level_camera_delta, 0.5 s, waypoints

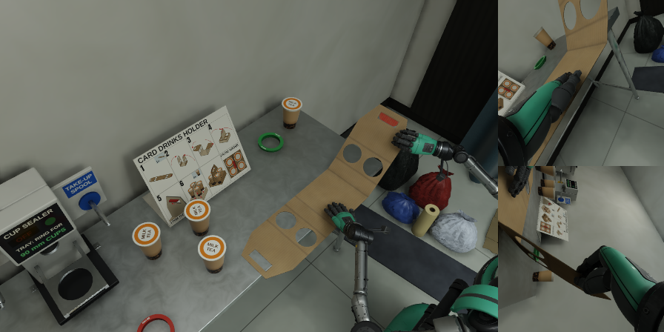R 577 1038 1016, -61 32 73, -77 -47 -44, 0, tips 16 40 124, 21 52 126, 4 51 125, -12 49 122, -28 49 109. L 370 1257 753, -2 99 12, 14 13 -98, 30, tips 55 -103 75, 27 -144 97, 5 -153 102, -17 -145 97, -40 -123 85. Base. Camera 1233, 1 76 65, 100 -1 0

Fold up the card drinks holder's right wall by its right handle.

R451469456530501468500t504533482i498481491m501495498r501493496l500500500 L501508498495500499485t501500500i500500500m501512511r500500500l500500500 B500500500
